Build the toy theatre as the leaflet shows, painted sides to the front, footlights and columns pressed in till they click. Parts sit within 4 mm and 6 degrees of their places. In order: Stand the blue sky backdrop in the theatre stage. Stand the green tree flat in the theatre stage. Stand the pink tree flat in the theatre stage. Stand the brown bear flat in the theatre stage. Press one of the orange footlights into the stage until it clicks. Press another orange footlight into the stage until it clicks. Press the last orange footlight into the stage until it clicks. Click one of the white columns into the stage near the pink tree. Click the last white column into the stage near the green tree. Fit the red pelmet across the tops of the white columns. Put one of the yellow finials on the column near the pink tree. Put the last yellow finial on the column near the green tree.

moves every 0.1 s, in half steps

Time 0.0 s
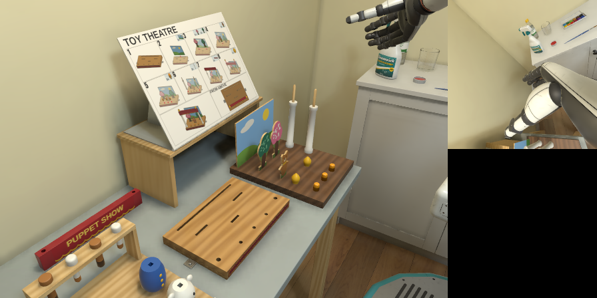C530 R599556529424541551565536568136t521485675i530648677m506649678r482650673l460647646e683493390

hold
B500503500
B499511500
B499522500
B499533499
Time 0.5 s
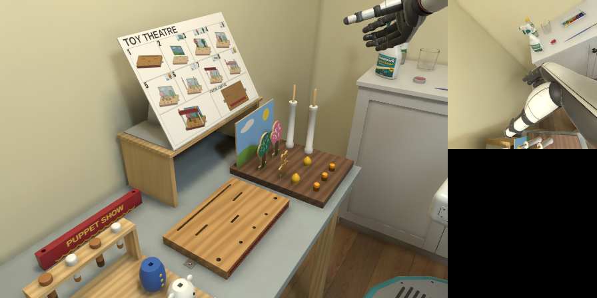C530 R595556525424540551564536568136t521485675i530648677m506649678r482650673l460647646e679493386

B498544499
B497551499
B497557499
B498563499
B498566499
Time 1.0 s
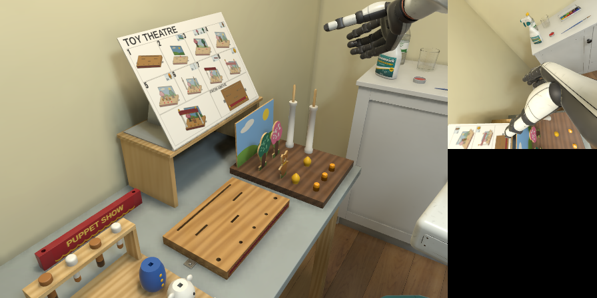C530 R574556503424540551565536567136t521484675i530648677m506649678r482650673l460647646e660493365

B497566499
B497565499
B497561499
B498556499
B498548499
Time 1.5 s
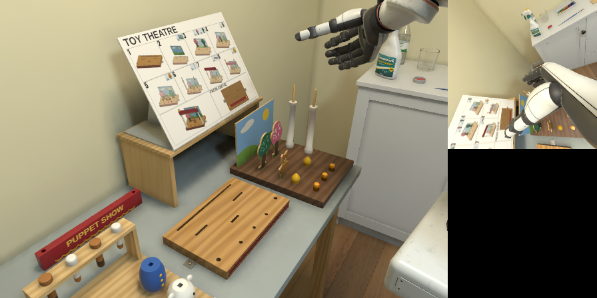C530 R552556479425541552565535567136t521484675i530648677m506649678r482650673l460647646e636493340

B498540499
B498530500
B499519500
B500509500
hold
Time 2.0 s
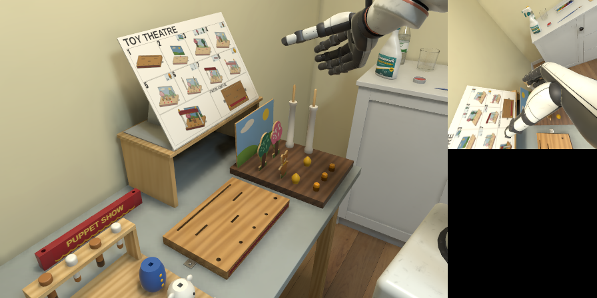C530 R544556470425541552565536567136t521484675i530648677m506649678r482650673l460647646e626493330

hold
hold
hold
R500496500
R501484501e500486500
R501468501e500468500
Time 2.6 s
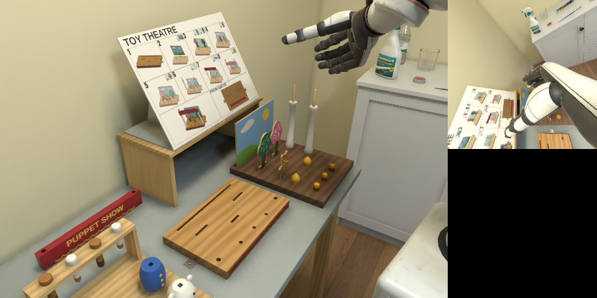C530 R544555471425541552565536567136t521484675i530648677m506649678r482650673l460647646e626492330

R500456500e500458500
R500448500e501458499
R500448500e501458499
R500458500e500458500
R500460500e500460500
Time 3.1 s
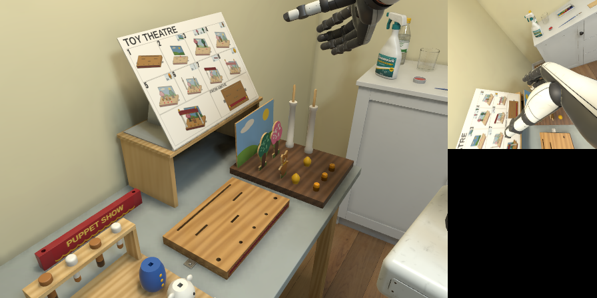C530 R544542471425541552565536567136t521484675i530648677m506649678r482650673l460647646e627481330

R501458501e500460500
R501468501e499460501
R500484500e497468503
hold
hold
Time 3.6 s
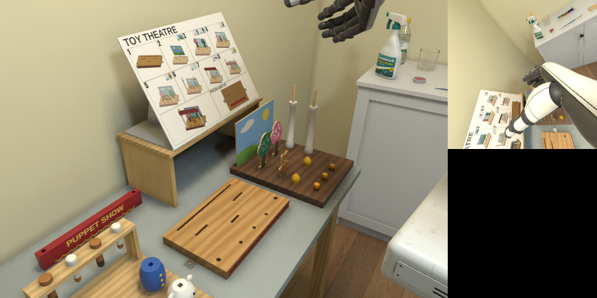C530 R544535471425541552565536567136t521484675i530648677m506649678r482650673l460647646e626472330

hold
hold
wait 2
Ri501500500m501500500r500478502l501493503
Ri503500500m502500500r500439488l503462509
Rm503500500r503412448l509419487
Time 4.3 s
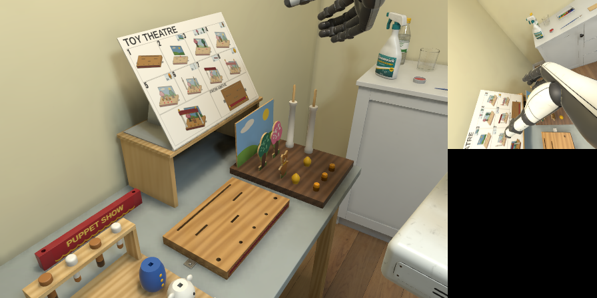C530 R544535471425541552565536567136t521485675i530648677m506649678r482636674l461642648e626472330

Ri503501500r504434425l509417448
Rr503471442l506451435
Rl502489457
Rl500503482
Rt500501501i500498501m500498500r500501494l501502493
